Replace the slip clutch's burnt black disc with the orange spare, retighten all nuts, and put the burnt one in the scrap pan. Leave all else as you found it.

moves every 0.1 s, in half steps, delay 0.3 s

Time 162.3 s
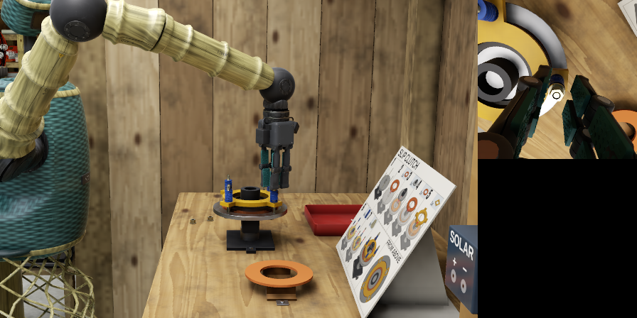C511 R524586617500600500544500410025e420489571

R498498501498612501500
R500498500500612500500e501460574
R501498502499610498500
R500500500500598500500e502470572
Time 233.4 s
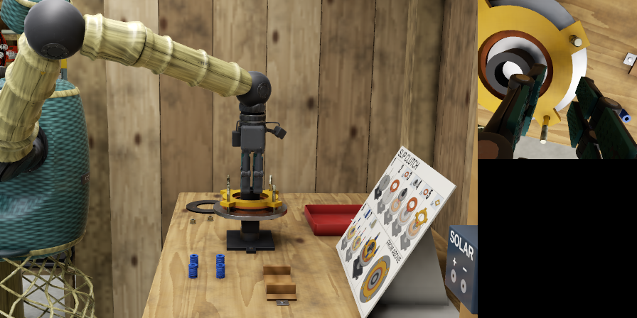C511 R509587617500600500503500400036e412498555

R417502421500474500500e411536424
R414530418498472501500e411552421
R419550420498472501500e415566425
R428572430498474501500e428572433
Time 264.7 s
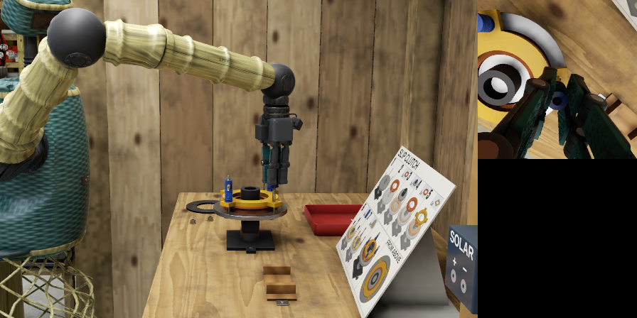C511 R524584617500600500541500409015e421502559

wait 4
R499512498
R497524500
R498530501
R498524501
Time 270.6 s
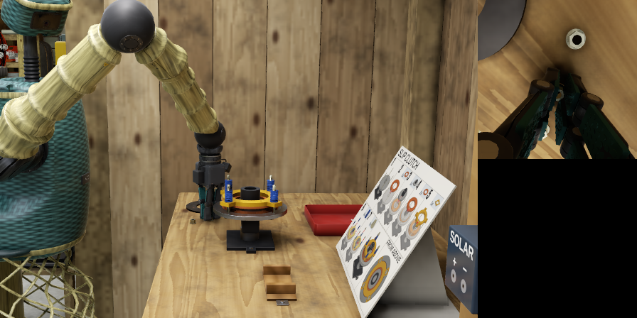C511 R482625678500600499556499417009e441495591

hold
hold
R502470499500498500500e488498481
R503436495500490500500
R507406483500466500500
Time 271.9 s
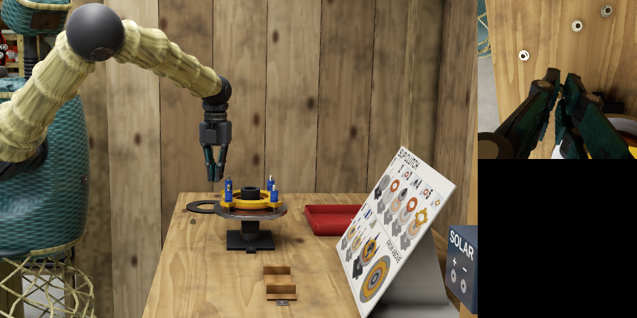C511 R486592666500600500599500486008e428499569

R518466454497404500500e491538463
R518470454497402500500e492538464
R518476457500404500500e494538468
R518480457500404500500e494538468
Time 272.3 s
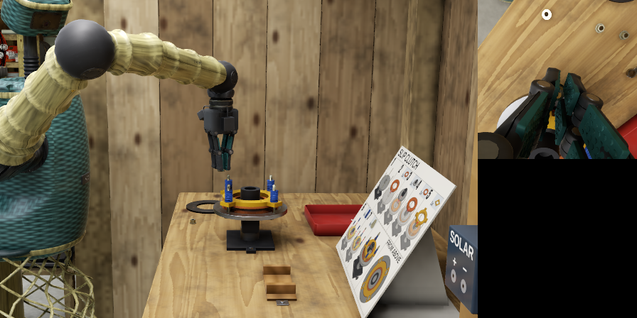C511 R490583656500600501584499555008e425507558

R515492460498414501500e496534474
R510510475498444501500e501528483
R506522489500472500500
hold
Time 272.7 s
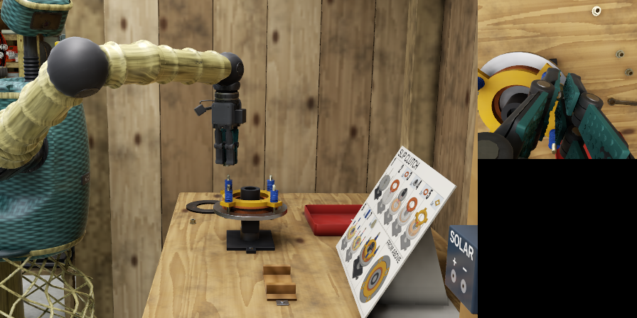C511 R494578647500600501527499596008e423516551

hold
R498498501499500498500
hold
hold
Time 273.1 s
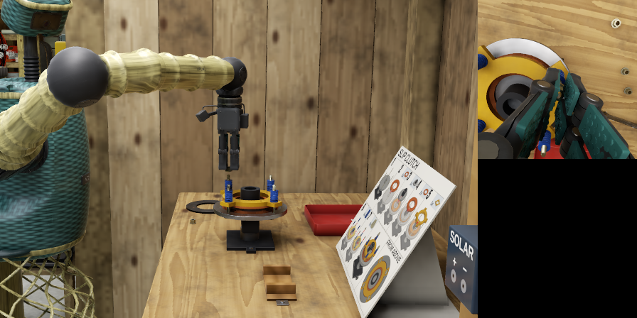C511 R495581644499600501508499600008e423520548

R501506502
R501514502
R498518501
R498516501
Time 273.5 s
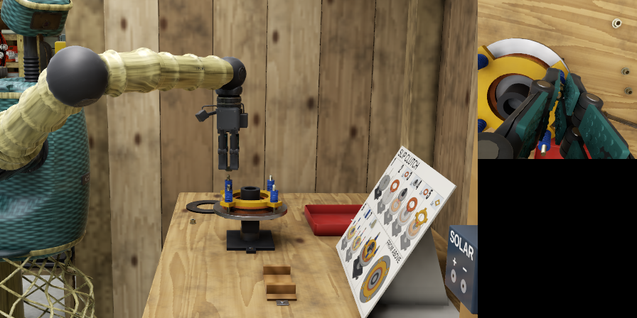C511 R495581644500600500508500600008e423520548

R500516500
R501516502
R501510502
hold
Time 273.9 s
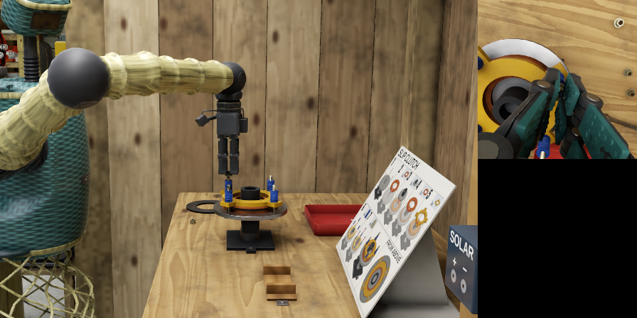C511 R495584644500600500508500600008e424521548

hold
R503502500500544500500e498494501
R503502500502588499500
R501502502500604500500e489470509
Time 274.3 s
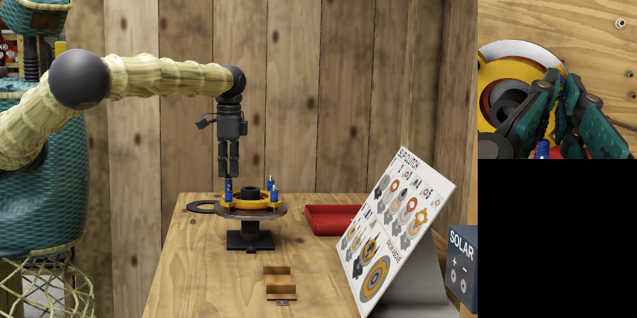C511 R495586644500600500508500600008e424522548

R501502502500608500500
R501502502500608500500e489468512
R501502502499608498500
R501502502500606500500e490466516
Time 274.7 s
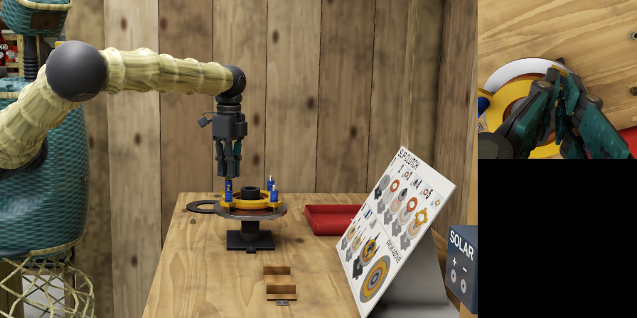C511 R495586644500600500563500578008e423518549

R501502502500608500500e490468516
R501502502500608500500
R501502502500606500500e489460521
R501502502499608498500
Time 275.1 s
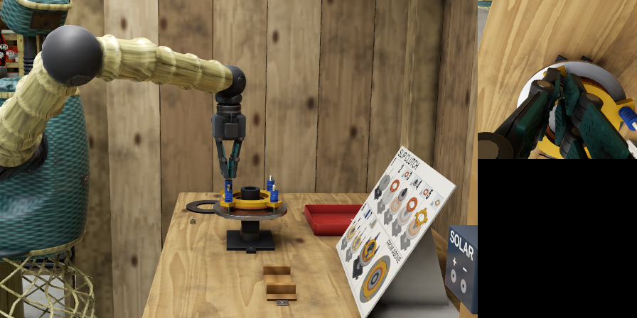C511 R495586644500600500600500509008e420510552

R501502502500610500500e488458526
R501502502500610500500
R501502502500610500500e487454533
R501502502500612500500e486454536
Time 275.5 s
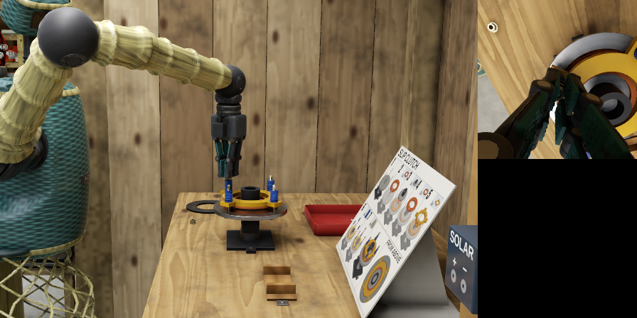C511 R495586644500600500575500434008e418502556

R501502502498612501500e486452542
R501502502498612501500
R501502502500612500500e484446551
R501502502499610498500e484448554
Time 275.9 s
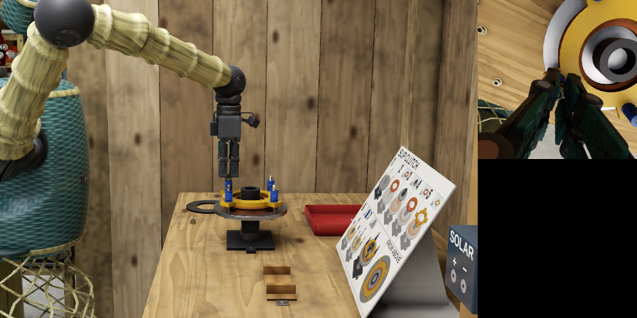C511 R495586644500600500503500400008e414492563

R501502502499610498500
R501502502500612500500e483444568
R501502502498612501500e483446574
R501502502498610501500e483448581
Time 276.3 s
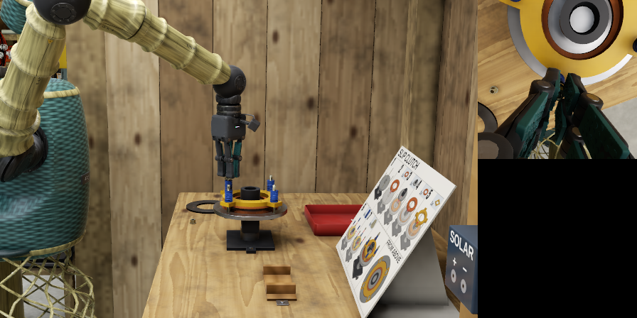C511 R495586644500600500428500430008e411481573

R501502502497612500500e483448590
R501502502497594500500
R501502502497560500500
R501502502498528501517
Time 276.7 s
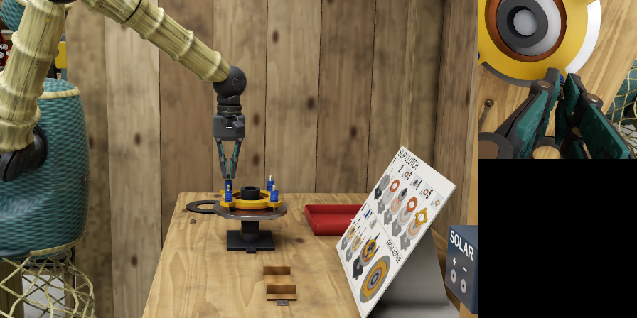C511 R495586644500600501400500506008e407469589

R501502502500510500500
hold
hold
R498498501500472500500e504510475
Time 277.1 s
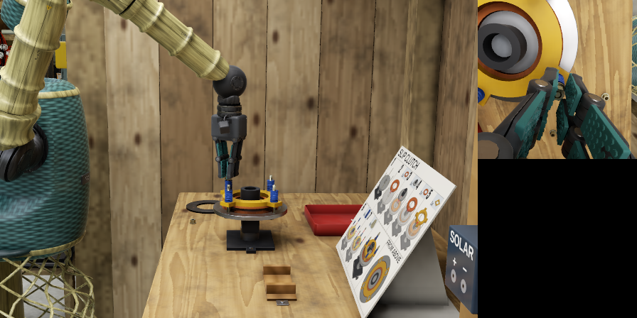C511 R495586644500600501411499545020e404463601

R498500501500426500500e513532436
R500502497500394500500e518548412
R500500497500384500500e521556409
R501498502500384500500e520558416
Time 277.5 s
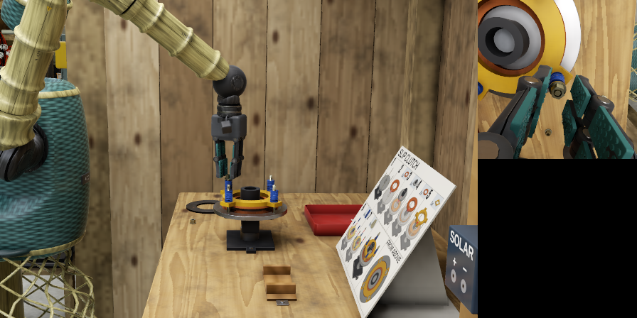C511 R495586645500600500405500531025e405464599

R500500503500384500500e522560425
R500500500500386500500
R500500500500384500500e520558437
R500500503500386500500
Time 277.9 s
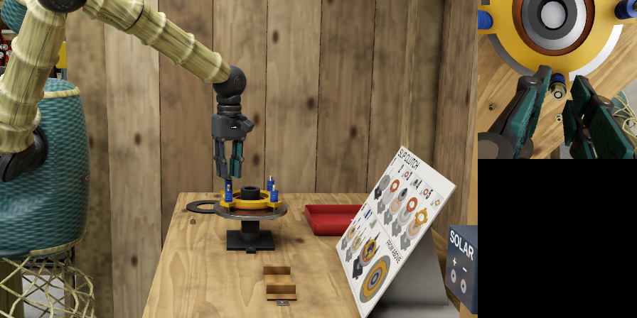C511 R495586645500600500415500448025e409475581

R500502500500388500500e519556452
R500500500500388500500e520556456
R500500500500388500500
R501500502498390501500e518550466
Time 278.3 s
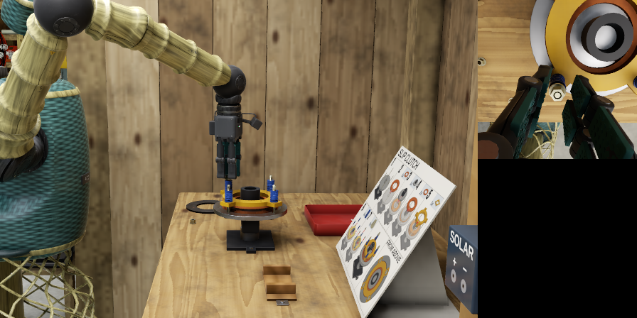C511 R495586644500600500484500401025e413487568

R500500503498390501500
R500500500501390502500e515546471
R500500500500390500500
R498502501500394500500e514542477
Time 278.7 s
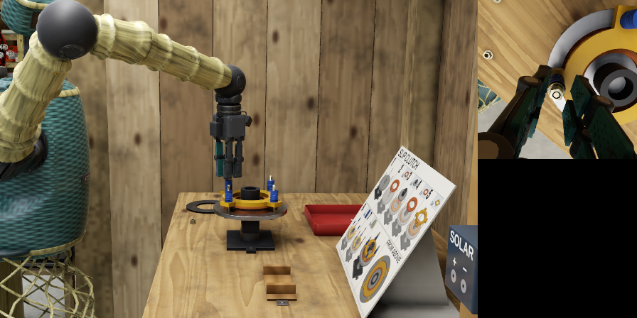C511 R495586644500600500562499421025e417498559

R500500503500392500500
R500500500500394500500e513542481
R500500500500394500500
R498502501500394500500e512536487
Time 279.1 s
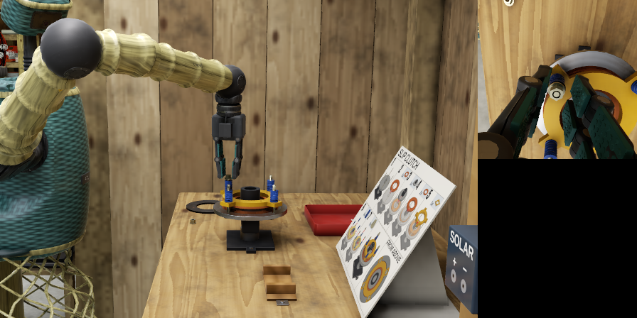C511 R495586644500600500600500491025e419507554

R501500502500394500500
R500500500500396500500e512534489
R498500501498394501500
R500500500500394500500e511532491
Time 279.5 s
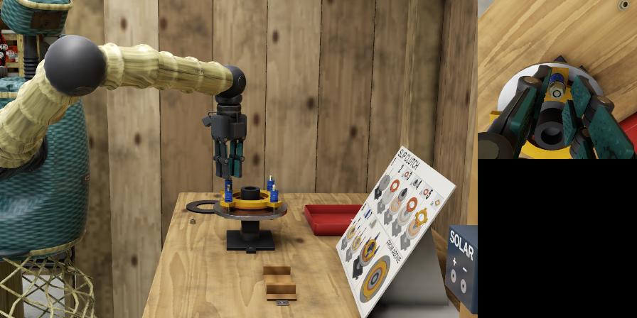C511 R495586644500600500576500565025e422515550

R501500502500406500500
R500500500500446500500
R498500501
hold
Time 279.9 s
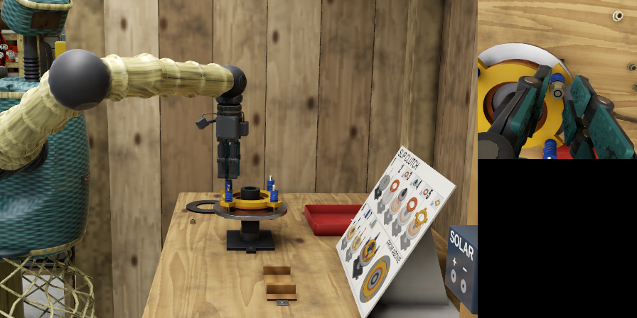C511 R496586644500600500509500600025e424522548

hold
R500500500500500500475
hold
hold
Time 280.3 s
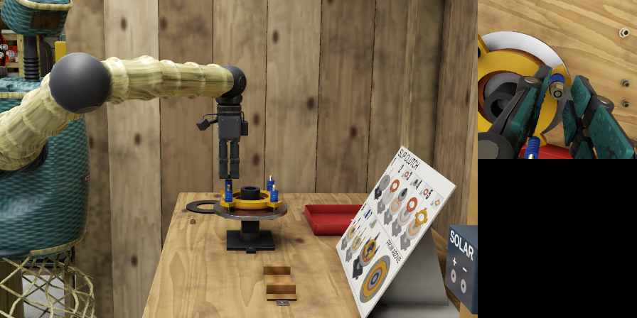C511 R495586644500600500493500600025e425523547

R500498500
hold
hold
R501498502500514500500
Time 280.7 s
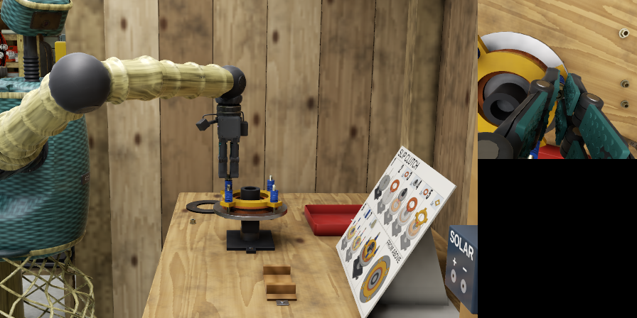C511 R495586644500600500493500600008e425523547

R501498502500552500500e497490503
R501498502500588500500
R501498502500604500500e491472508
R501498502500604500500
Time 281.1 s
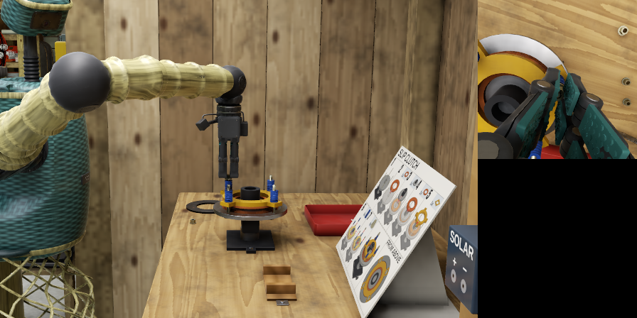C511 R495586644500600500502500600008e425523547

R501498502500606500500e491470511
R501498502500608500500
R501498502500612500500e489466515
R501498502499610498500
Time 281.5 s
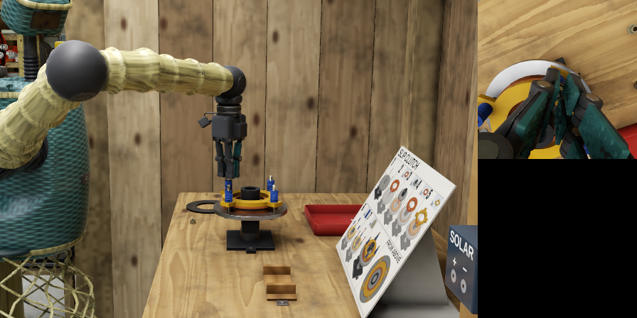C511 R495586644500600500569500572008e423517549

R501498502499610498500e489462518
R501498502500610500500
R501498502500610500500e487460522
R501498502499610498500
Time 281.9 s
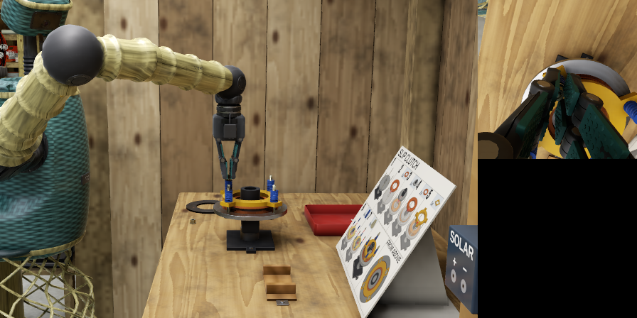C511 R495586644500600500600500499008e420510552

R501498502500610500500e486456526
R501498502500610500500
R501498502499610498500e485454534
R501500502499612498500
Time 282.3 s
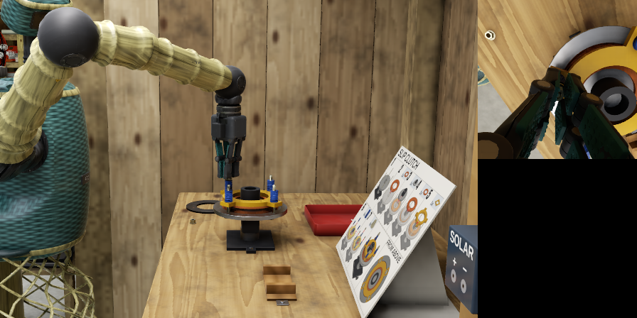C511 R495586644500600500567500426008e418502557

R501500502500612500500e485448543
R501500502500614500500e486446547
R501500502500614500500e482446553
R501500502500616500500e481444560
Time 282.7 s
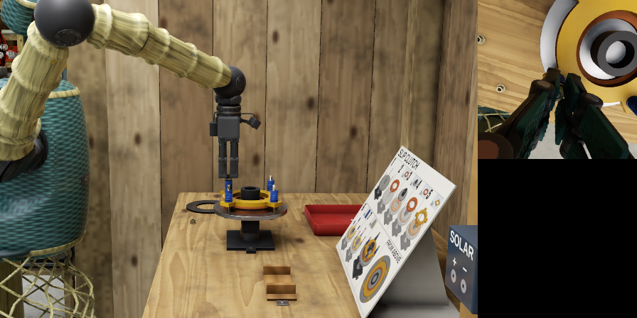C511 R495586644500600500491500400008e414492564

R501500502498614501500e482442567
R501500502498614501500e481442572
R501500502497614500500e481444578
R501500502497616500500
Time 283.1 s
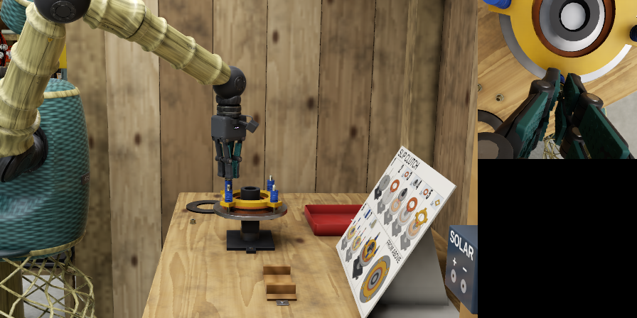C511 R495586644500600501419500441008e410480574

R501500502499602498500e485452583
R501500502497566500500
R501500502498534501517
R501500502500514500500
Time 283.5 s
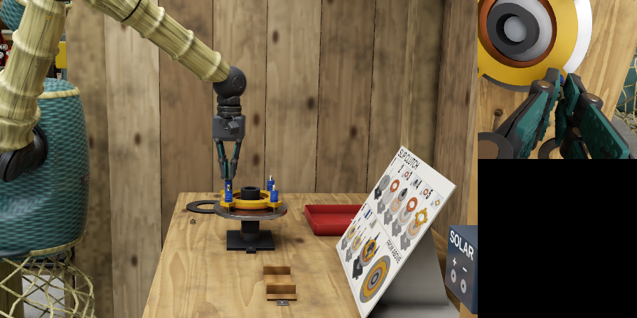C511 R495586644500600501402500522008e406468591

hold
hold
R497500500498480501500
R498500501500436500500e510528448
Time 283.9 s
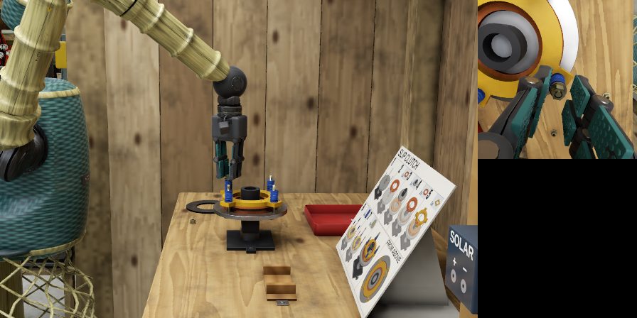C511 R496586644500600501411500545025e405464599

R500500500500400500500e517546416
R500500497500386500500
R500500500500382500500e521558418
R500500503500382500500
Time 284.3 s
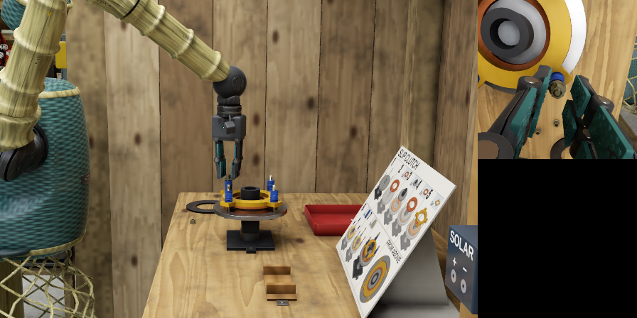C511 R495586645500600500401500516025e406466594

R500500500500382500500e520562429
R500500500500384500500
R501500502500386500500e521560445
R501500502500388500500
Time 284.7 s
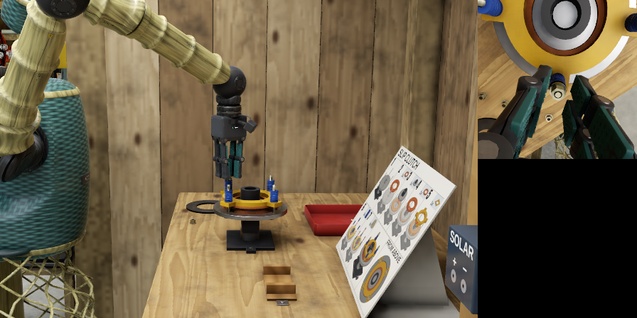C511 R495586644500600500425500434025e410478577

R500500500501388502500e520554456
R498500501501390502500e518552460
R501500502500388500500e518550466
R500502500500390500500
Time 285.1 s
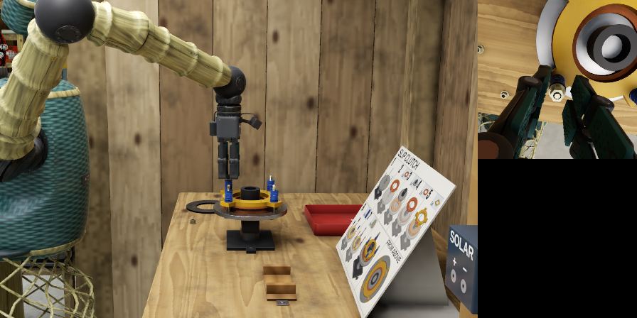C511 R495586644500600500501500400025e414490565

R498500501500390500500e514546474
R498500501500390500500
R500500500500392500500e514542480
R501500502500394500500
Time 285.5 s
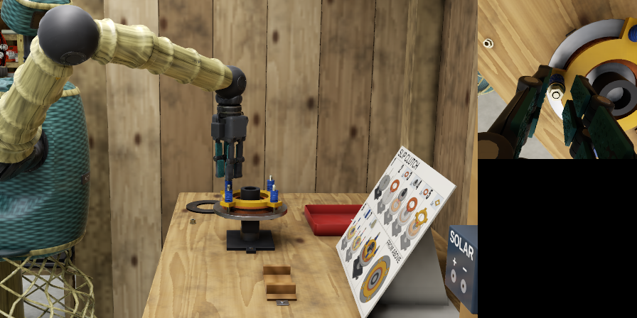C511 R495586644500600500574500433025e417501557

R500500503500394500500e514540482
R500500500500394500500
R500500500500394500500e512538484
R500500500500394500500
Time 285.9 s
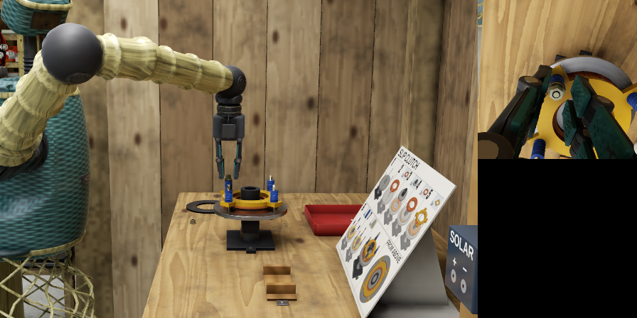C511 R495586644500600500600500507025e420509553

R498502501500394500500e512534489
R498500501500394500500
R500500500500394500500e511530491
R500500500500402500500
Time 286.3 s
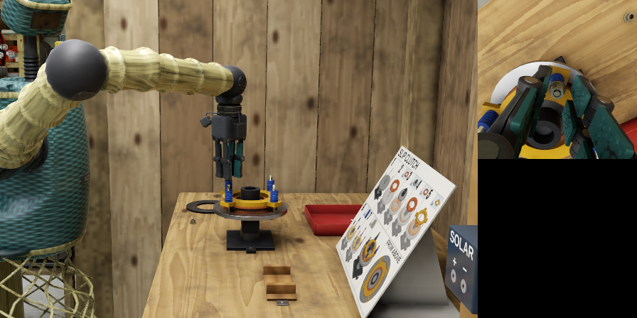C511 R495586644500600500565500576025e423517549

R500500503500438500500
hold
R500498503500496500500
R500500500
